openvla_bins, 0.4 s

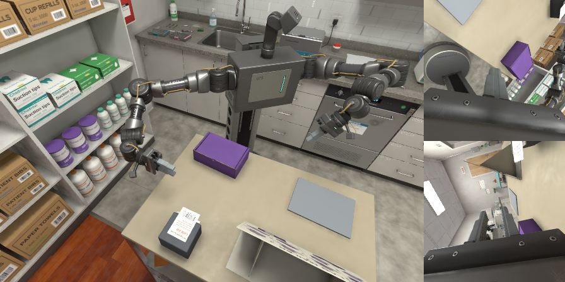R -159 117 896, 89 36 -26, -5 67 74, 28. L 422 -8 969, -62 58 53, -78 -38 -50, 0. Base. Camera 895, 1 -69 -72

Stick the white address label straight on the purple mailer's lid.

118 169 106 128 128 128 65 128 128 128 128 128 128 0 128 128 128
